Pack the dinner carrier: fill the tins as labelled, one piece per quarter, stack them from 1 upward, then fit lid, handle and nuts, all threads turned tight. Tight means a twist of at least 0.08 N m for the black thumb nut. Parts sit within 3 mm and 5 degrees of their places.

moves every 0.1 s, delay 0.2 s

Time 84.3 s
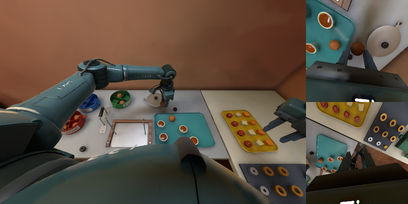C549 R602587286500600500561500421037e633544219 L513624355501600500471500596040e447555326 E516549

L452498518500496500500
L452498519500496500500
L452498519500496500500
L451498519500496500500
L452498518500496501500
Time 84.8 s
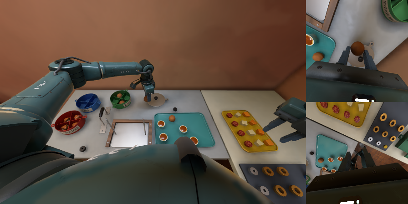C549 R602587286500600500561500421037e633544219 L487623365501600501464499593040e427553325 E516549

L452499519500495501500e477494492
L451499519500495500500e478493492
L452499518500496500500e481497492
L462499515500497501500
L474500511500498501500
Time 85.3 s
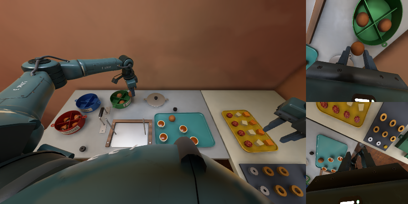C549 R602587286500600500561500421037e633544219 L461622375500600501457499590040e413550320 E516549

L487500505500499500500
hold
hold
hold
L500507501
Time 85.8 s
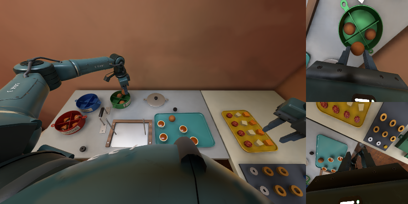C549 R602587286500600500561500421037e633544219 L451622378500600501454499589040e409550318 E516549

L500515501
L500522500
L500523500
L500520500
L500516500
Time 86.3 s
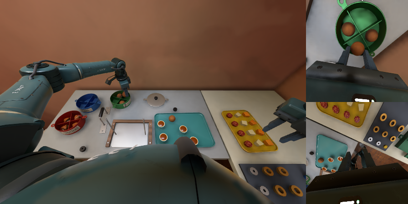C549 R602587286500600500561500421037e633544219 L451629378500600501454499589040e410553318 E516549

L500513500
L500510500500500500503
L500505500
L500502500
hold
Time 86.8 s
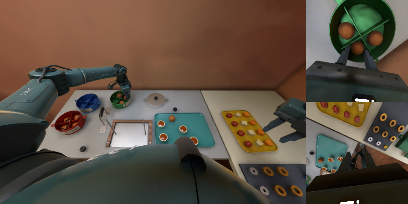C549 R602587286500600500561500421037e633544219 L451637378500600501454499589043e412557318 E516549

hold
L500494500
L500486500
L500477500
L502472499500500500506
L512475493
